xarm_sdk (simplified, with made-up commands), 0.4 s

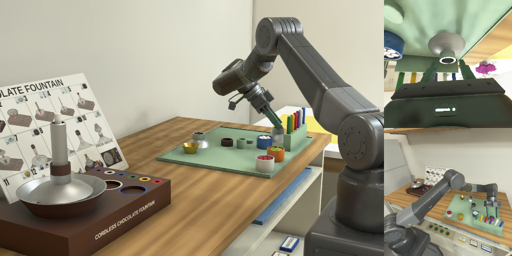R 455 -542 903, -60 -22 -77, 35 -94 0, 56. Base. Camera -85 1093 1296, 46 -86 -23, -88 -47 0
arm.set_servo_cartesian([454.8, -541.9, 903.3, -179.8, 40.0, 20.3])
arm.set_gripper_position(434)
base.move(0.0, 0.0, 0.0)

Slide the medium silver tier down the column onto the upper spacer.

arm.set_servo_cartesian([455.2, -541.9, 888.8, -179.9, 40.0, 20.3])
base.move(0.1, 0.1, 0.0)
